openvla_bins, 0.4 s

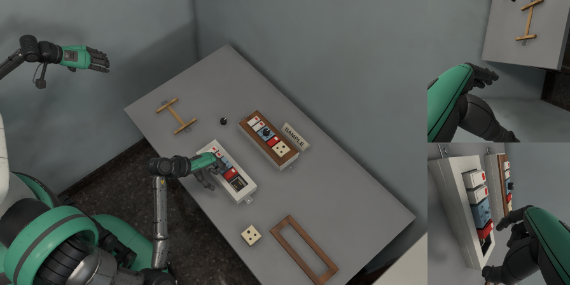R 14 112 1162, 60 64 48, 56 -76 33, 41, tips 15 10 125, 20 88 126, 6 44 74, -10 40 66, -21 39 59. L -432 -256 1274, 5 5 100, -100 2 5, 96, tips 15 12 123, 21 -106 124, 4 -106 125, -13 -107 122, -28 -104 102. Base. Camera 1169, -5 -47 -88

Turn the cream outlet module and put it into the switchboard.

145 155 113 122 105 79 105 128 128 128 127 127 128 128 128 128 128 128 128 128 128 128 128 128 128 128 128 128 255 128 128 128 128 128 128 128 128 128 128 128 128 128 128 128 128 128 128
